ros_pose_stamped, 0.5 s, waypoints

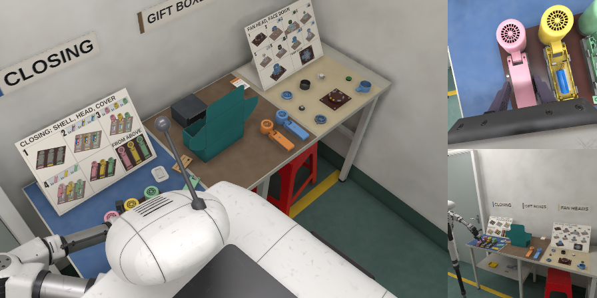R 593 -111 40, 39 -4 -92, -11 -99 0, 49. Base. Camera -90 165 1283, 44 -48 -76, -73 -68 1
pose: {position: {x: 0.5925, y: -0.1107, z: 0.0402}, orientation: {x: 0.978, y: -0.056, z: 0.199, w: 0.011}}
gripper: {position: 0.0492}
base: {forward: 0.0000, left: 0.0000, turn_left: 0.000}

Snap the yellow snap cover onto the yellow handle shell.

pose: {position: {x: 0.5649, y: -0.1641, z: 0.0741}, orientation: {x: 0.962, y: -0.208, z: 0.175, w: 0.015}}
gripper: {position: 0.0562}
base: {forward: 0.0001, left: -0.0001, turn_left: 0.000}
